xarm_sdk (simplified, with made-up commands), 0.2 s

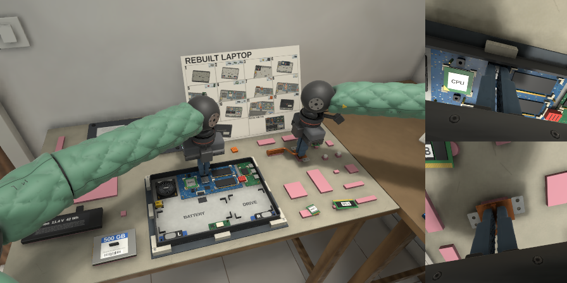R 828 -193 30, 0 0 -100, -100 1 0, 5. L 820 135 37, 0 -1 -100, 0 -100 1, 4. Camera 286 254 635, 72 -20 -66, -26 -97 1
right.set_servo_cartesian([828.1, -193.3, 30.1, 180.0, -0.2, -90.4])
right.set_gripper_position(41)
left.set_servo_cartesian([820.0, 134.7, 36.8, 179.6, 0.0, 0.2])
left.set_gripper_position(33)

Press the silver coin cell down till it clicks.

right.set_servo_cartesian([827.9, -193.5, 30.0, 180.1, -0.2, -90.4])
right.set_gripper_position(0)
left.set_servo_cartesian([820.5, 134.8, 35.6, 179.5, -0.2, 0.2])
left.set_gripper_position(55)
